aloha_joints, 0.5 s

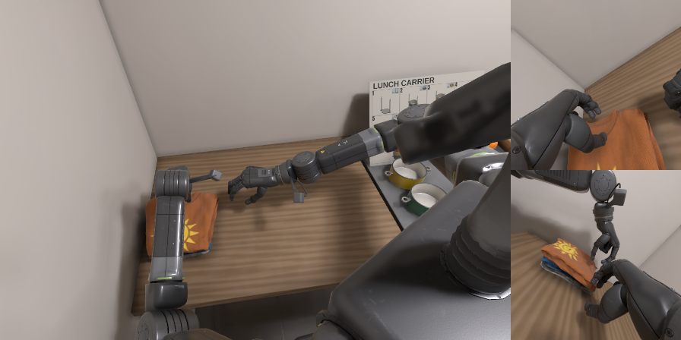R joints 76 39 -102 98 -5 -9 82, 524 -10 87, 31 42 -85, 51 68 53, 35, tips 15 22 124, 24 72 125, 6 72 125, -10 40 66, -21 39 59. L joints 48 19 -35 85 29 -68 14, 625 115 113, 17 -5 -98, -93 32 -18, 35, tips 15 -22 124, 24 -72 125, 6 -72 125, -10 -40 66, -21 -39 60. Torso joints 303. Base. Camera 10 270 764, 60 -40 -69, -58 -81 -4
[0.839, 0.337, -0.606, 1.492, 0.509, -1.193, 0.253, 0.37, 0.015, -0.022, 0.124, 0.024, -0.072, 0.125, 0.006, -0.072, 0.125, -0.010, -0.040, 0.066, -0.021, -0.039, 0.060, 1.324, 0.686, -1.779, 1.713, -0.089, -0.162, 1.435, 0.37, 0.015, 0.022, 0.124, 0.024, 0.072, 0.125, 0.006, 0.072, 0.125, -0.010, 0.040, 0.066, -0.021, 0.039, 0.059, 0.303, 0.000, 0.000, 0.000]

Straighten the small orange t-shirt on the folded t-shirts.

[0.947, 0.194, -0.665, 1.171, 0.534, -1.143, 0.161, 0.37, 0.015, -0.021, 0.124, 0.024, -0.072, 0.126, 0.006, -0.072, 0.125, -0.010, -0.041, 0.065, -0.021, -0.039, 0.059, 1.324, 0.687, -1.778, 1.714, -0.089, -0.162, 1.435, 0.37, 0.015, 0.022, 0.124, 0.024, 0.072, 0.125, 0.006, 0.072, 0.125, -0.010, 0.040, 0.066, -0.021, 0.039, 0.059, 0.303, 0.000, 0.000, 0.000]
